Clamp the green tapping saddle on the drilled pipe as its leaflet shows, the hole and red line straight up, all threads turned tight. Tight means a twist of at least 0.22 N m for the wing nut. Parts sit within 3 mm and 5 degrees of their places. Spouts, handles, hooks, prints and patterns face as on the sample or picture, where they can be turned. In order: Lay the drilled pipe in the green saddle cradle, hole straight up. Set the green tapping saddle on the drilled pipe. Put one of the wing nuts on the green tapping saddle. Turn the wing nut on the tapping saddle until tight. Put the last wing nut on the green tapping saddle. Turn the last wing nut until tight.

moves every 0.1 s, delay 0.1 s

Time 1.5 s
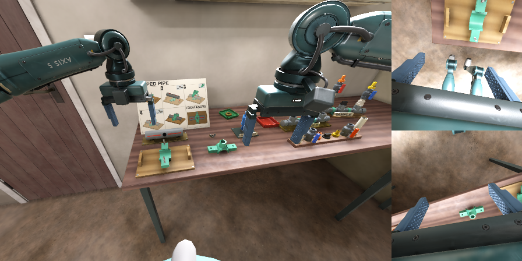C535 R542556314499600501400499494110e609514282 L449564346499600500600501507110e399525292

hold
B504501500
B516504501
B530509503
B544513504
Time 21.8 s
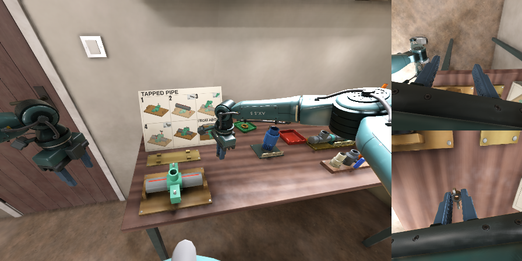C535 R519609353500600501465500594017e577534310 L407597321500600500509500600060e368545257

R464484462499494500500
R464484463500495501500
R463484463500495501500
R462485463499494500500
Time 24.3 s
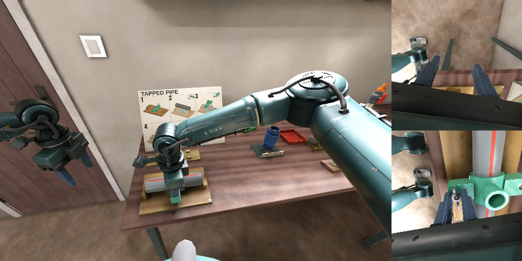C535 R480608315499600500478500597017e552529312 L407597321500600500509500600060e368545257

Re498496499
hold
hold
R500501500500500500529
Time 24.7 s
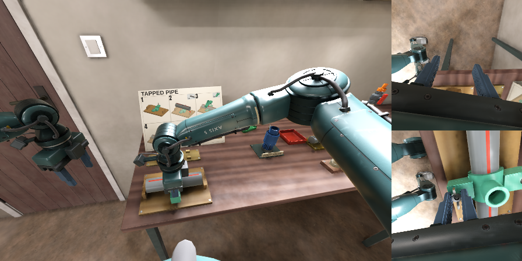C535 R480608314499600500482500598017e551527312 L407597321500600500509500600060e368545257

hold
hold
hold
hold
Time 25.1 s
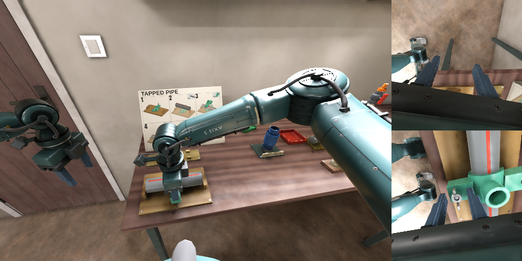C535 R480608314499600500482500598041e551528312 L407597321500600500509500600060e368545257

hold
R502499499
R512497494
R522495488500500499500
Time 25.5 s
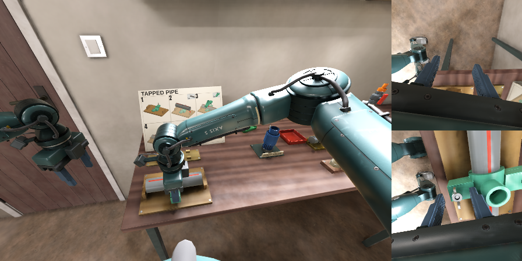C535 R481608314499600500482500598046e552527312 L407597321500600500509500600060e368545257

R519497482
R509499479
R495500478
R484500480
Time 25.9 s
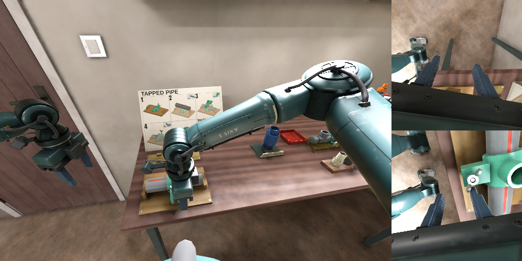C535 R487607307500600500482500598046e557525311 L407597321500600500509500600060e368545257

R475500489
R472500500
R477500510
R487501519
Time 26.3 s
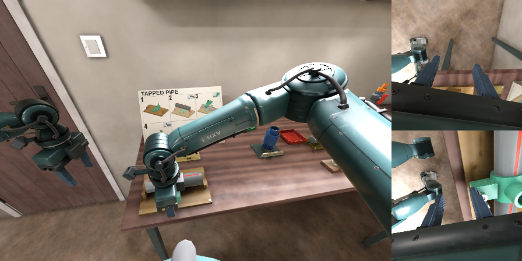C535 R477607303500600500482500598046e548525311 L407597321500600500509500600060e368545257

R501501522
R513500521
R524500514
R528501504
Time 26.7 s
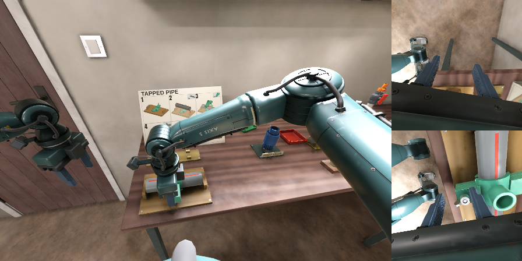C535 R479607311500600499482500598046e549527312 L407597321500600500509500600060e368545257

R525501492
R516500483
R503500478e498492498
R491500478
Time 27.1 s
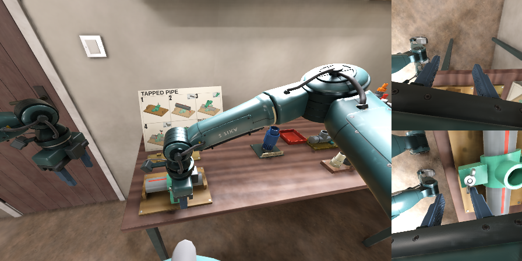C535 R487607308500600500482500598046e558526311 L407597321500600500509500600060e368545257

R479500484
R473500494
R474500505
R481500515
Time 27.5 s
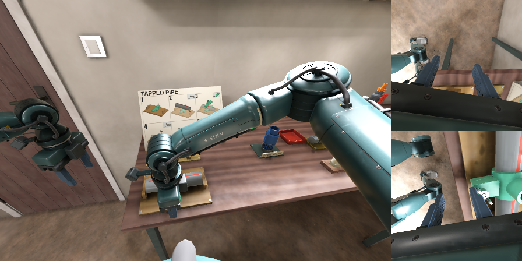C535 R479607303500600500482500598046e549525311 L407597321500600500509500600060e368545257

R495500522
R507500523
R519501518
R526501509
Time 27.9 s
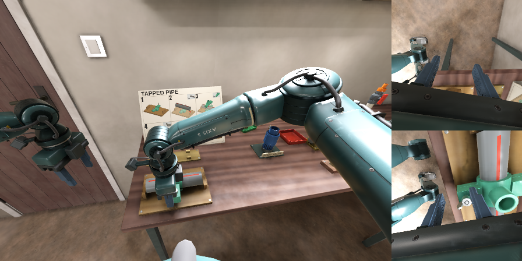C535 R478607311500600499482500598046e548527312 L407597321500600500509500600060e368545257

R528500498
R522500487
R509500479
R497500477
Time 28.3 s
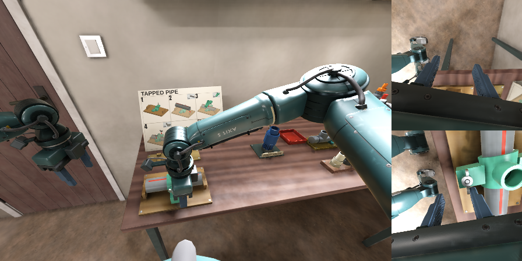C535 R487608309499600500482500598046e557526312 L407597321500600500509500600060e368545257

R484500482
R475500489
R472500500
R476500510e479503499
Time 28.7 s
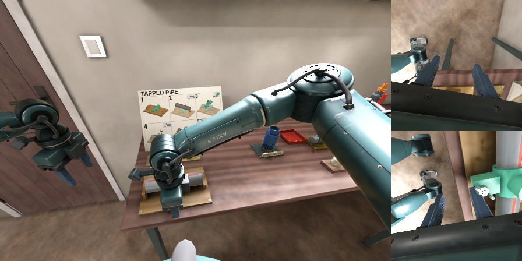C535 R480608303500600500482500598046e551526311 L407597321500600500509500600060e368545257

R488501519
R501501523
R514501521
R524500515
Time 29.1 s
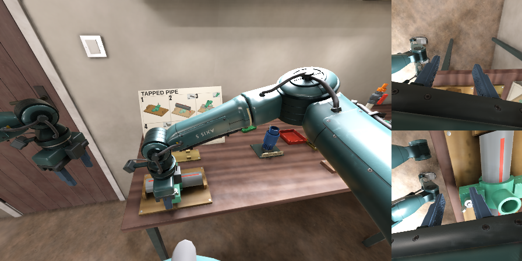C535 R477608310500600500482500598046e547527312 L407597321500600500509500600060e368545257

R527500503
R526500492
R516500482
R503500478
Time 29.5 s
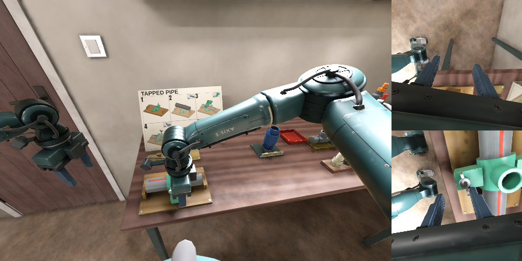C535 R487608310499600500482500598046e557526312 L407597321500600500509500600060e368545257

R489500479
R479500484
R473500494
R473500504
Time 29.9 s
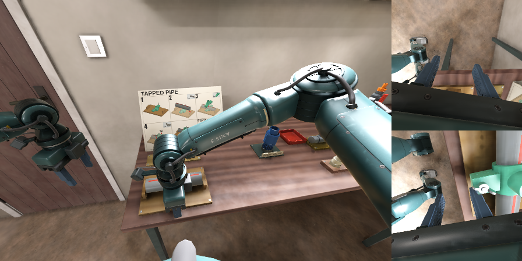C535 R482608303500600500482500598046e552525311 L407597321500600500509500600060e368545257

R482501515
R494501522
R508501523
R517501520501500500489
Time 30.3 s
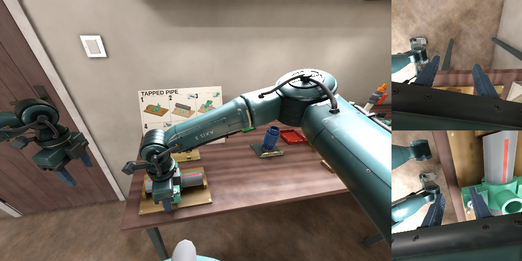C535 R476608309500600499482501598045e546528312 L407597321500600500509500600060e368545257

R514501515
R507501510
R501501505
hold
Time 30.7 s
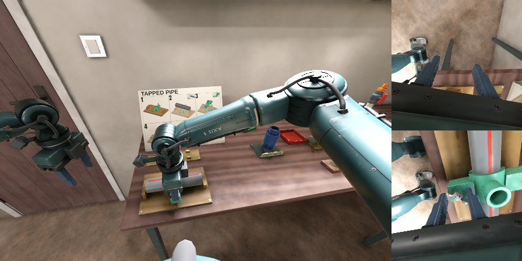C535 R480608314500600500482500598034e551529312 L407597321500600500509500600060e368545257

hold
R500500499500500500466
hold
R500500500
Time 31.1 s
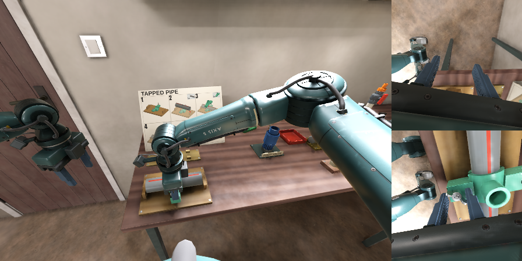C535 R480609314500600500482500598027e551529312 L407597321500600500509500600060e368545257

hold
hold
hold
R500500500500502500500e499495499
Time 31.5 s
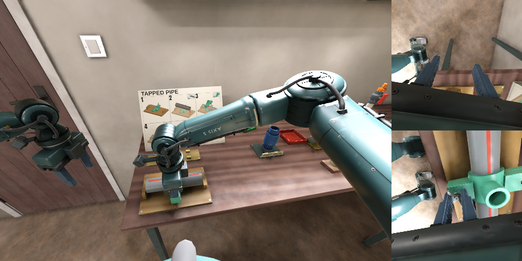C535 R480609314500600500482500598017e551529312 L407597321500600500509500600060e368545257

R500500500500516500500
R500500500500532500500
R501500500500540500500
R501500500500539500500
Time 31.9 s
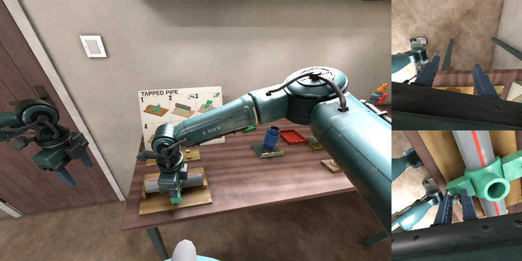C535 R480609314500600500512500599017e550527312 L407597321500600500509500600060e368545257

R501500500500524500500
R501500500500510500500
hold
hold
